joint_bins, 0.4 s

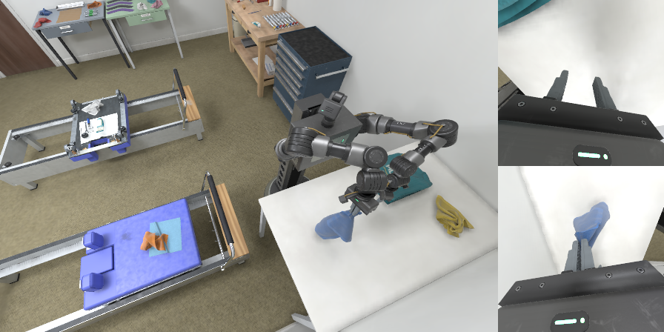R joints 153 15 -126 89 -74 51 58, 515 -192 1247, 17 0 -99, -98 -9 -17, 4. L joints 122 20 -115 118 -64 20 61, 458 143 978, 1 -1 -100, 82 -57 1, 47. Torso joints 673. Base. Camera 637 -698 2081, -51 20 -84, 39 92 -2

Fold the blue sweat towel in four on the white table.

130 128 127 126 127 128 155 5 130 132 135 136 137 114 100 109 128 128 128 128
